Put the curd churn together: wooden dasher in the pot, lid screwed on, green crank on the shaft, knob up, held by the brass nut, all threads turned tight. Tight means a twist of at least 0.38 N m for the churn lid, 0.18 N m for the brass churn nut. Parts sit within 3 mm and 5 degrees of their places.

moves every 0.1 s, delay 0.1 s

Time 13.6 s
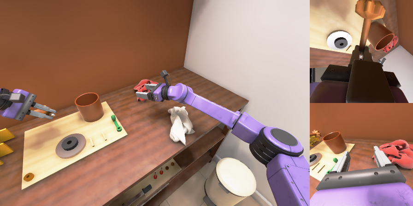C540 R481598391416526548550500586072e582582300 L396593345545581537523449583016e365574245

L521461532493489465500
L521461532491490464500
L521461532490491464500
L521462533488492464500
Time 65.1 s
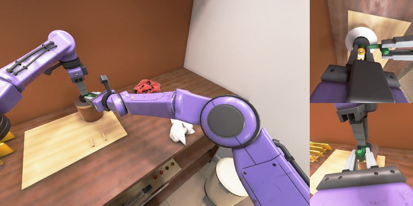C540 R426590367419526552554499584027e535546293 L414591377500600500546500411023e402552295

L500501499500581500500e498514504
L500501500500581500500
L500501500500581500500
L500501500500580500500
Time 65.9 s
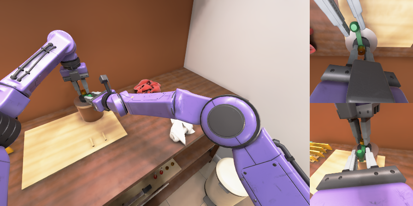C540 R426590367419526552554499584027e535546293 L414591377500600500405500468023e402560298

L500501500500581500500
L500501500500578500500
L500501500500563500500
L500501500500544500513
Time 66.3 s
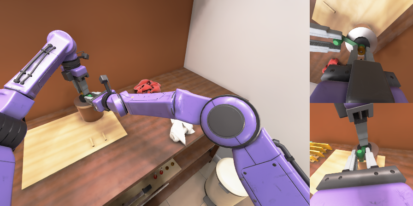C540 R426590367419526552554499584027e535546293 L414591377500600500414500551023e402564299

L500501500500524500500
L501500500500511500500
hold
L501499500
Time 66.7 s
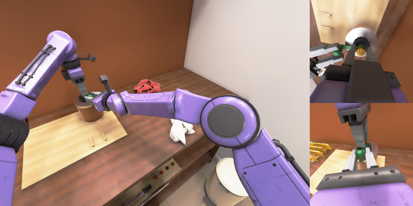C540 R426590367419526552554499584027e535546293 L414592377500600500440500580036e403565299

hold
hold
L500499500500476500500e500499500
L500499500500452500500
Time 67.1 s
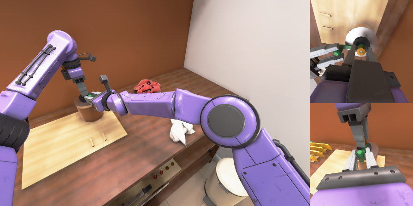C540 R426590367419526552554499584027e535546293 L414592377500600500441500580036e403565299

L500498500500430500500
L500499499500422500500e497488497
L500499499500419500500
L500500499500418500500
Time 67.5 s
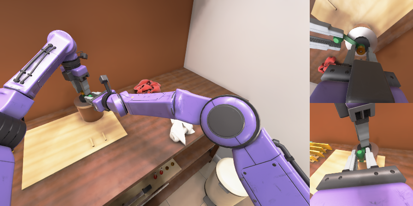C540 R426590367419526552554499584027e535546293 L414591377500600500403500524036e402563298

L500500500500418500500e499489496
L500500500500418500500
L500500500500418500500
L500500500500419500500e500489497
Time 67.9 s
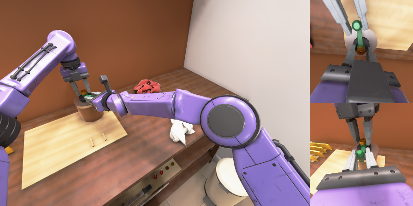C540 R426590367419526552554499584027e535546293 L414591377500600500419500441036e402559297

L500499500500419500500
L501499500500419500500
L500500500500418500500e501489497
L500499500500418500500
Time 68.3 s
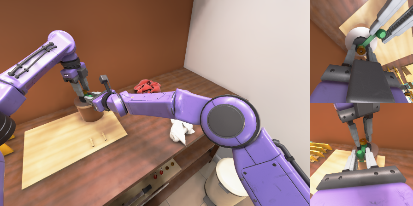C540 R426590367419526552554499584027e535546293 L414591377500600500493500400036e402555296

L500500500500418500500
L501500500500418500500
L501500500500418500500e504489497
L500499500500418500500
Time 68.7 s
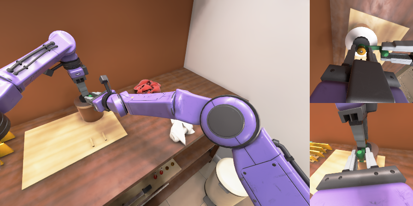C540 R426590367419526552554499584027e535546293 L414592377500600500572500431036e403552295

L500500499500419500500
L500499500500419500500e505490497
L500500499500419500500
L500500500500418500500
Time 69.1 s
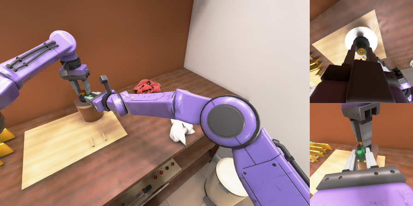C540 R426590367419526552554499584027e535546293 L414591377499600500599501510036e404548294

L500500500500418500500
L500500500500418500500e508489498
L500499500500418500500
L500499500500421500500
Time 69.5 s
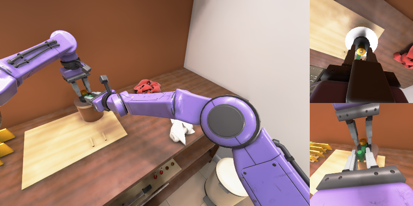C540 R426590367419526552554499584027e534546293 L414592377500600500556501583036e407544294

L500499500501437500500e505492498
L500500500501455500464
L500500499501475500500
hold
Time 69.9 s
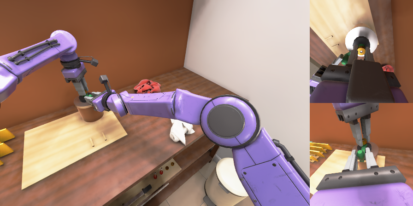C540 R426590367419526552554499584027e534546293 L414591377500600500493500600023e409541293

L500500500
hold
hold
hold
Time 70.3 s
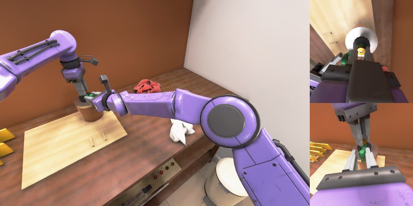C540 R426590367419526552554499584027e535546293 L414591377500600500486500599023e409541293

L500500500500525500500
L500500500500549500500
L500501500500570500500e491510502
L500501500500578500500
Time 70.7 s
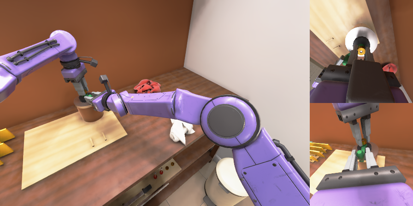C540 R426590367419526552554499584027e535546293 L414591377500600500514500599023e408542293

L500501500500581500500
L500500500500582500500e491513502
L500500500500582500500
L500500500500582500500
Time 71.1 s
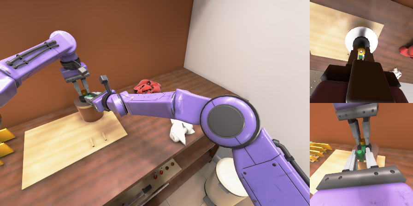C540 R426590367419526552554499584027e535546293 L414592377500600500584500554023e406545294

L500500500500581500500e494513502
L500500500500582500500
L500500500500581500500
L500500500500582500500e495513502
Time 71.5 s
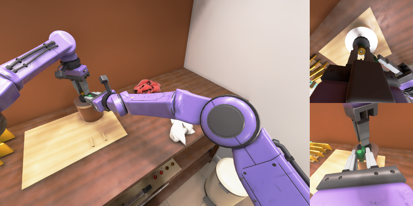C540 R426590367419526552554499584027e535546293 L414592377500600500596500471023e404549295

L500500499500582500500
L500500499500582500500
L500500499500582500500e496514503
L501500499500582500500
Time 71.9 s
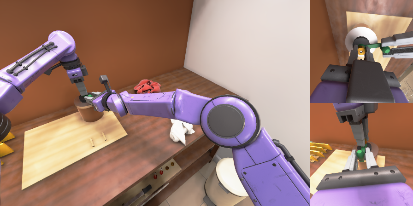C540 R426590367419526552554499584027e535546293 L414592377500600500539500408023e402553295

L501500500500582500500
L500500500500581500500
L500500500500581500500e500513504
L500500500500582500500
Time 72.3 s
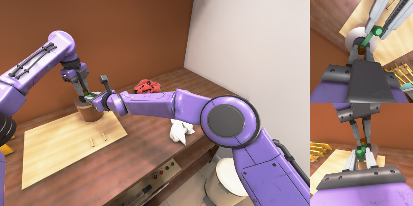C540 R426590367419526552554499584027e535546293 L414592377500600500454500411023e402556296

L500500499500582500500
L500500499500582500500e500514504
L500500499500582500500
L500500500500582500500
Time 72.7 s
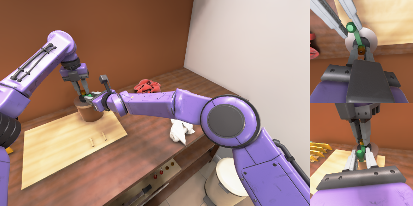C540 R426590367419526552554499584027e535546293 L414592377500600500402500478023e401560297

L500500500500582500500
L500500500500579500500e503513504
L500500500500563500500
L500500500500545500513
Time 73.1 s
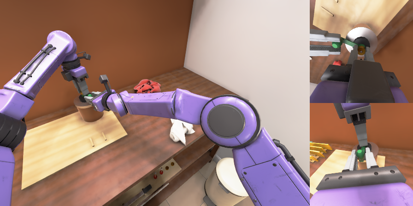C540 R426590367419526552554499584027e535546293 L414592377500600500420500560023e402564298

L500500500500525500500
hold
hold
hold
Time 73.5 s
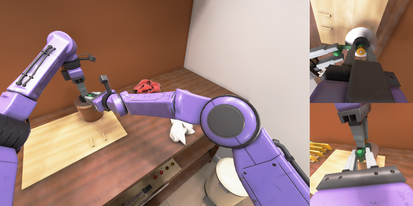C540 R426590367419526552554499584027e535546293 L414592377500600500441500581036e403566299

L501500499
hold
hold
hold
hold
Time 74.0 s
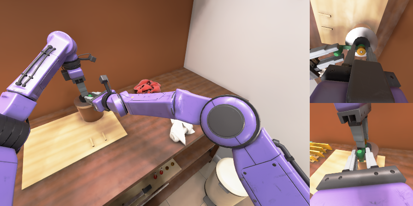C540 R426590367419526552554499584027e535546293 L414592377500600500441500581036e402566299

L500499500500475500500
L500498500500451500500e500493500
L500498500500430500500
L500499500500422500500
L500500500500419500500
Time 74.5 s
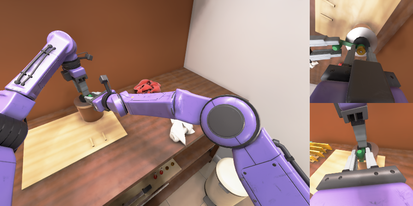C540 R426590367419526552554499584027e535546293 L414592377500600500416500554036e402564299

L500500500500418500500e499487498
L500499500500418499500
L500499500500418499500
L500500500500418500500e500488497
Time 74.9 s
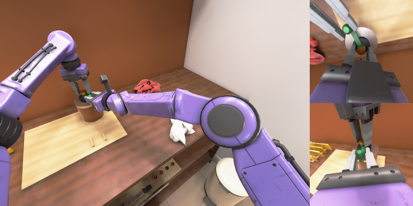C540 R426590367419526552554499584027e535546293 L414592377500600500404500471036e402560297

L500500500500418500500
L500500500500418500500
L500500500500418500500e501489497
L500500499500418500500
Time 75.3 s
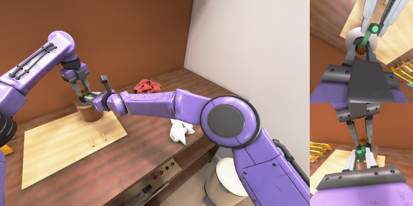C540 R426590367419526552554499584027e535546293 L414592377500600500461500408036e402556296

L501499499500418500500
L501499500500418500500e503489498
L500499500500418499500
L500500500500418499500
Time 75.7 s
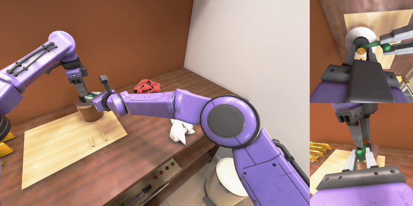C540 R426590367419526552554499584027e535546293 L414592377500600500546501411036e402552295

L500500500500418499500
L500500500500418500500e506489498
L500499500500418500500
L500500500499418500500
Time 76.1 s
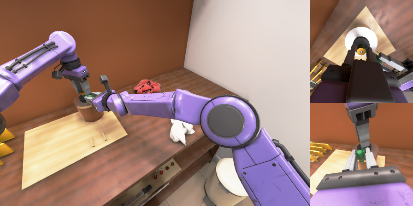C540 R426590367419526552554499584027e535546293 L414592377500600501598500479036e403549294

L500500500500418500500e506489498
L500500499500418500500
L500500499500418500500
L500499499500418500500e508489498
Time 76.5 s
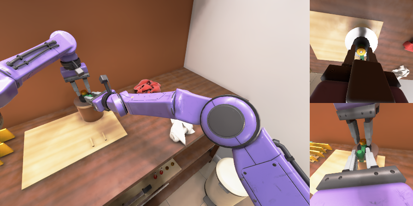C540 R426590367419526552554499584027e535546293 L414592377499600500579501562036e406545294

L500499500500421500500
L501499500500436500500
L500500500500455500464
L500500500500475500500
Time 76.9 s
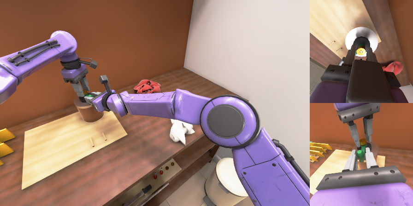C540 R426590367419526552554499584027e534546293 L414592377499600500507501600036e408542294

hold
hold
hold
hold
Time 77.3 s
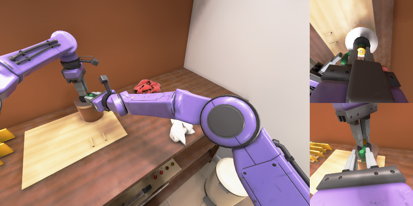C540 R426590367419526552554499584027e535546293 L414592377500600499485501599023e409541294

L500500500501525500500
L500500500501549500500e491508500
L500500500500570500500
L500500500500578500500
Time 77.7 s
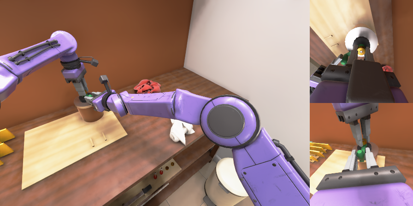C540 R426590367419526552554499584027e534546293 L414592377500600500503500600023e408541293

L500500500500581500500
L500500500500582500500e490512502
L501500500500582500500
L500500500500582500500
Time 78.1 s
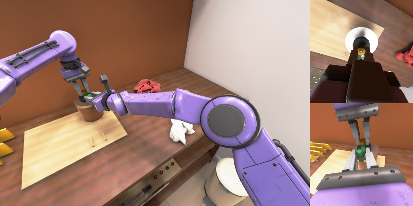C540 R426590367419526552554499584027e535546293 L414592377499600500577500564023e406545294

L500500500500582499500e493514502
L500500499500582499500
L500500499500582499500
L501500499500581500500e494513502
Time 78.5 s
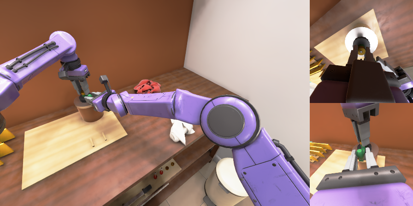C540 R426590367419526552554499584027e535546293 L414592377500600500598500482023e403549294

L501500500500581500500
L501500500500582500500
L500500500500582500500e498513504
L500500499500582500500
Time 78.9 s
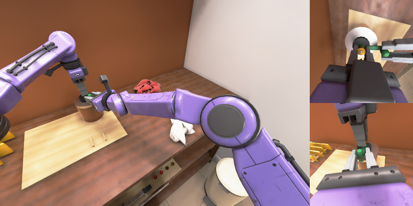C540 R426590367419526552554499584027e535546293 L414592377500600500550500413023e402552295

L500500499500582500500
L500500499500582500500e498514504
L500500500500582500500
L500500500500582500500
